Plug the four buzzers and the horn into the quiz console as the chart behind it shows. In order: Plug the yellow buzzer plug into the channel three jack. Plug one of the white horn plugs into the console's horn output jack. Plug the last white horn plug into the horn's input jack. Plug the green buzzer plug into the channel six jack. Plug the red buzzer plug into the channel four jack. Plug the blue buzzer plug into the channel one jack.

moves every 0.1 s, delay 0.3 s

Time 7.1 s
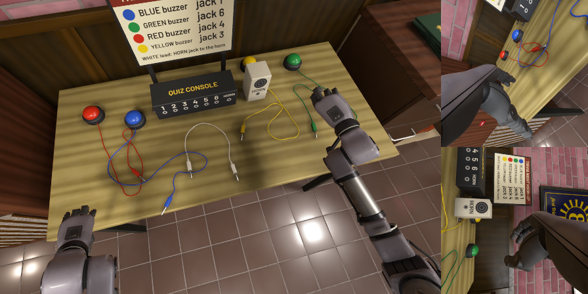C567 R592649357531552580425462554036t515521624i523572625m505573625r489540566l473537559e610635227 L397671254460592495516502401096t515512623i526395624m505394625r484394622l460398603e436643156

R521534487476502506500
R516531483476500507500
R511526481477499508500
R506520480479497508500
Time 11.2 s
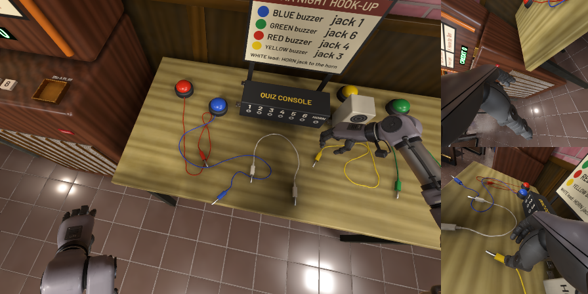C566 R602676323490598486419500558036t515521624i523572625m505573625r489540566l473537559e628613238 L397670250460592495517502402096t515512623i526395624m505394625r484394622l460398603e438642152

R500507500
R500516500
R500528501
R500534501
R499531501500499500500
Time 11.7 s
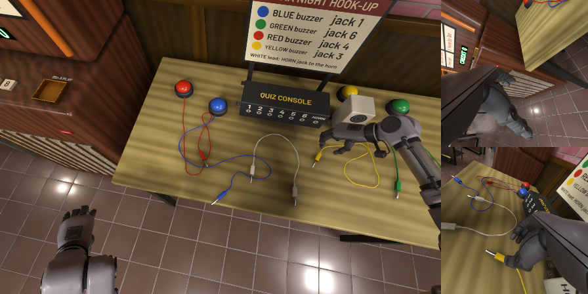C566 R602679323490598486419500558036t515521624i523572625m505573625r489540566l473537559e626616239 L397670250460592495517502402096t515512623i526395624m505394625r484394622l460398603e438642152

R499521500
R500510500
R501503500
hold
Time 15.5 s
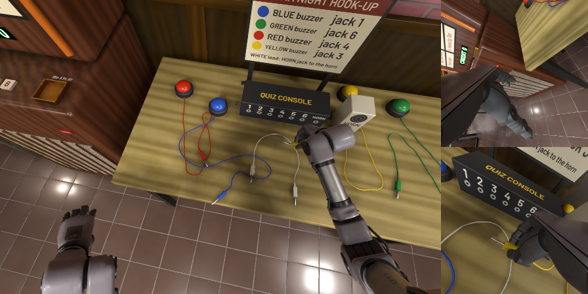C566 R572683331476596487537522590010t515534624i522559625m505559625r488543556l472540551e580647235 L397670250460592495517502402096t515512623i526395624m505394625r484394622l460398603e438642152

R475502511495539505500
R475503513496539506500
R477504515497539506500
R479505516498539506500
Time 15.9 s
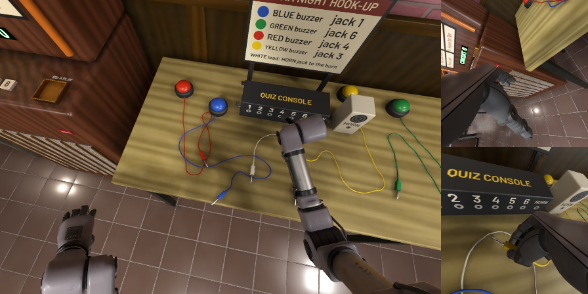C566 R562683336465594497577531555010t515534624i522559625m505559625r488543556l472540551e561647244 L397670250460592495517502402096t515512623i526395624m505394625r484394622l460398603e438642152

R483507516500536506500
R488507516500530505500
R493508517500520503500
R496508518500510501500
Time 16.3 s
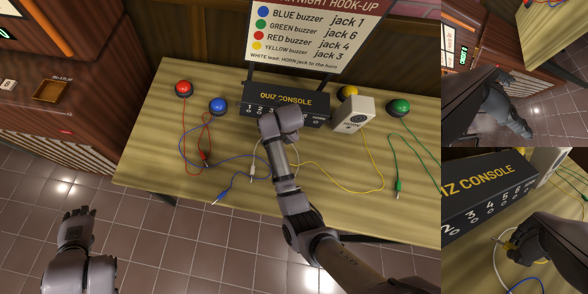C566 R552685343460590515591540506010t515534624i522559625m505559625r488543556l472540551e551642253 L397670250460592495517502402096t515512623i526395624m505394625r484394622l460398603e438642152

R499506512500504501500
hold
hold
hold
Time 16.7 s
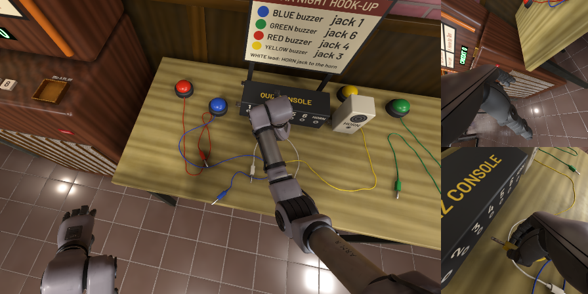C566 R549688350461589525588543483010t515534624i522559625m505559625r488543556l472540551e548638260 L397670250460592495517502402096t515512623i526395624m505394625r484394622l460398603e438642152

R502500504501500499500
R504500509
R504500511
R502500511
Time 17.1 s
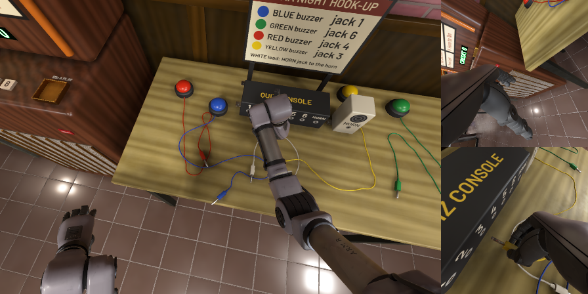C566 R549689350461588525588544483010t515534624i522559625m505559625r488543556l472540551e548638261 L397670250460592495517502402096t515512623i526395624m505394625r484394622l460398603e438642152

R501500508
R501500506
R502500506
R502500505
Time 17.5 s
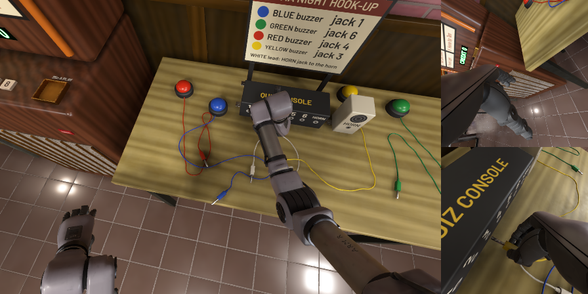C566 R551689354461589526588543483010t515534624i522559625m505559625r488543556l472540551e549635264 L397670250460592495517502402096t515512623i526395624m505394625r484394622l460398603e438642152

R501499504
hold
hold
hold
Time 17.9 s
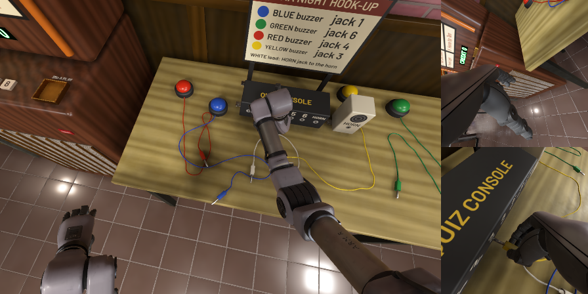C566 R551689357461589526588543483010t515534624i522559625m505559625r488543556l472540551e549634266 L397670250460592495517502402096t515512623i526395624m505394625r484394622l460398603e438642152

R501499506
R502497512501500500500t504527489i499484494
R502495516
R502494516502500500500
R502493517
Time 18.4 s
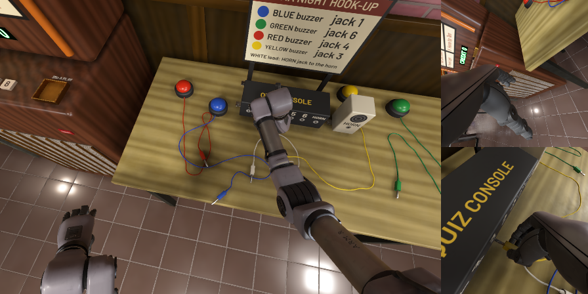C566 R551689357461589526588543483010t515534624i522559625m505559625r488543556l472540551e549633267 L397670250460592495517502402096t515512623i526395624m505394625r484394622l460398603e438642152

R502492519503501500500
R502493522
R503494521502500500500
R502494517
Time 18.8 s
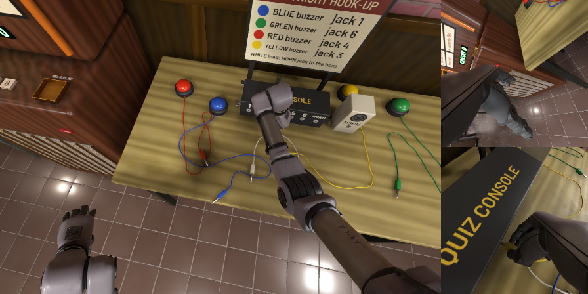C566 R552688362462589526588543483010t514534624i522559625m505559625r488543556l472540551e549628273 L397670249460592494517502402096t515512623i526395624m505394625r484394622l460398603e438642152

Rt505528488i499485494
hold
hold
R501495508502500500500
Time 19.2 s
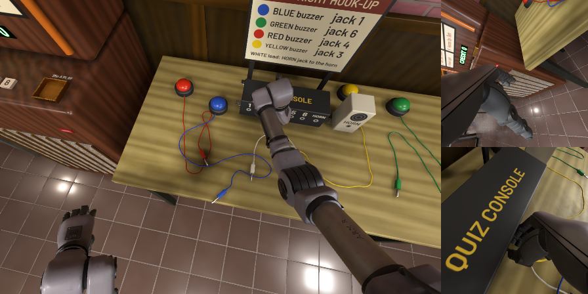C566 R553689365462589525588543482010t512534624i521559625m505559625r488543556l472540551e549625276 L397670249460592494517502402096t515512623i526395624m505394625r484394622l460398603e438642152

R500497503
R499500499501500500500
R499501497500500500500
R499501497
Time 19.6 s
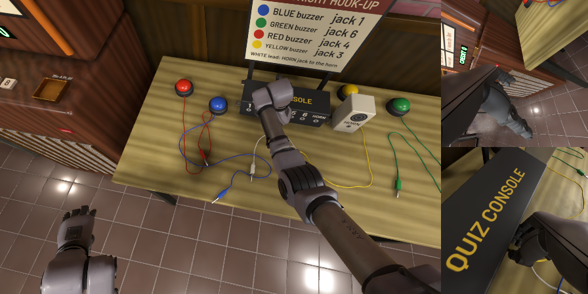C566 R553688365462589526588543482010t512534624i521559625m505559625r488543556l472540551e549627275 L397670250460592495517502402096t515512623i526395624m505394625r484394622l460398603e438642152

hold
hold
R500501499t503521492i499489496m500489495
R500500500t501507498i500496499m500496499
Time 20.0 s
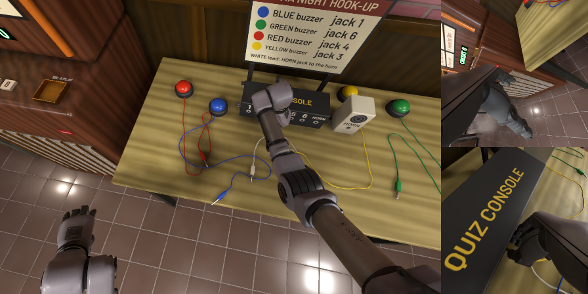C566 R553689364462589526588543482010t513534624i521559625m505559625r488543556l472540551e549628274 L397670250460592495517502402096t515512623i526395624m505394625r484394622l460398603e438642152

Rt500499500i500501500m500501500
R499498499
R498491494i500501500
R496484487500498500500t500500499i500501500m500501500
R493480478499489499500t500497500i500502499m500502499
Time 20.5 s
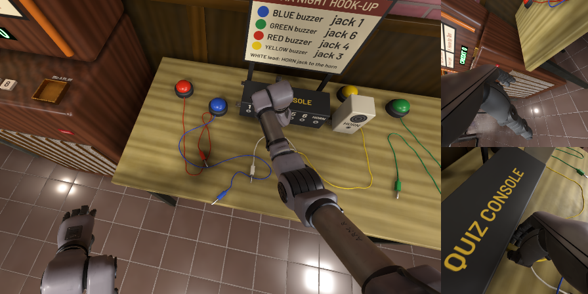C566 R553689364462589526588543482013t513532624i522560626m505560626r488543556l472540551e549628274 L397670250460592495517502402096t515512623i526395624m505394625r484394622l460398603e438642152

R490482475499479497500t500494500i501506499m500504498r500499503l500499502
R491488476500469495500t501491501i501509500m500508500r500499505l501498505
R492493478500462495500t501491500i501509500m500509500r500499505l501498506
R492495479501459494500t501494500r500499505l500499505
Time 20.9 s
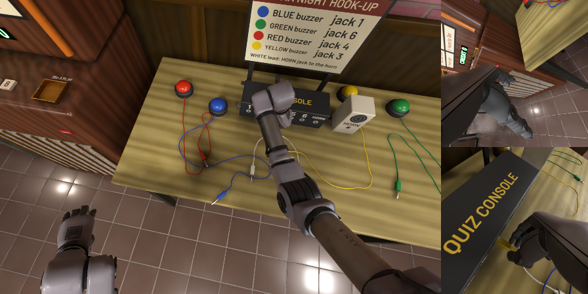C566 R550681356460590520591541495019t513530624i522564625m505564625r488543557l472540551e549634266 L397670250460592495517502402096t515512623i526395624m505394625r484394622l460398603e438642152

R492496480502458494500t501497500r500499504l500500504
R491498480502458495500r500498504
R491499479503458496500
R490500478504458496500
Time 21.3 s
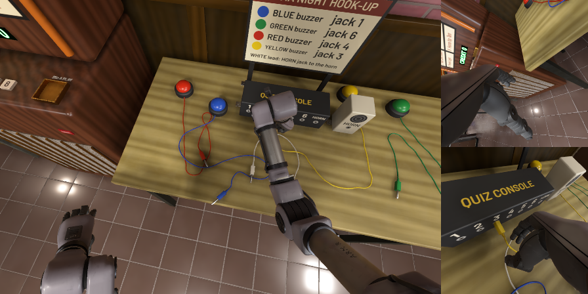C566 R547679347462592501585535539035t514522624i523572625m505572625r489541563l473538557e549640257 L397670250460592495517502402096t515512623i526395624m505394625r484394622l460398603e438642152

R490501478505458496500
R490502479505458498500
R491503479505458499500
R491504478506458499500
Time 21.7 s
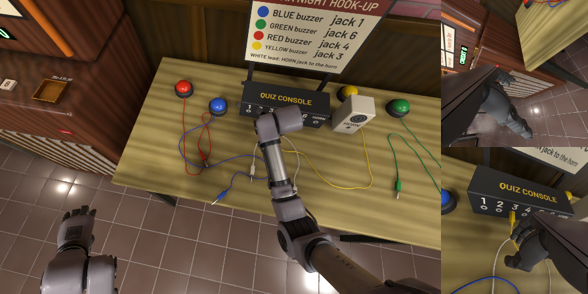C566 R543679337474595485543526586037t515521624i523573625m505573625r489540566l473538559e551646244 L397670250460592495517502402096t515512623i526395624m505394625r484394622l460398603e438642152

R491505478506459500500
R491506478505458502500
R491506478505458503500
R492506479505459503500
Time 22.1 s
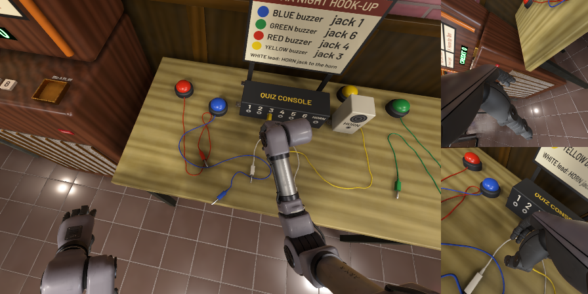C566 R540680328487597481488517598037t515521624i523573625m505573625r489540566l473538559e556649235 L397670250460592495517502402096t515512623i526395624m505394625r484394622l460398603e438642152

R491508478504458504500
R492510479503458505500
R492511480503459505500
R494511483502463505500
